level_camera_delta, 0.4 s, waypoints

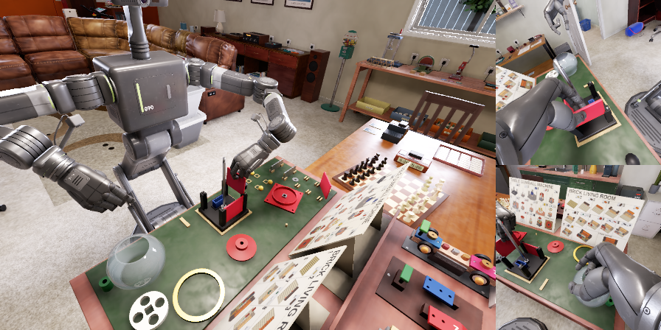R -286 440 433, 35 84 42, 78 -1 -63, 14, tips 15 26 124, 15 68 126, 6 43 74, -10 41 66, -21 39 59. L -4 513 636, -27 95 13, 72 11 69, 0, tips 16 -38 124, 23 -53 125, 7 -52 125, -10 -43 56, -22 -41 51. Base. Camera 680, 4 59 80, 100 -7 0

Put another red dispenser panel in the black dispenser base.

R500500500500500500501t500500500i500500500m500500500r500500500l500501499 L496538496507501495500t502484493i499507497m499509495r500500500l501501501 B500500500
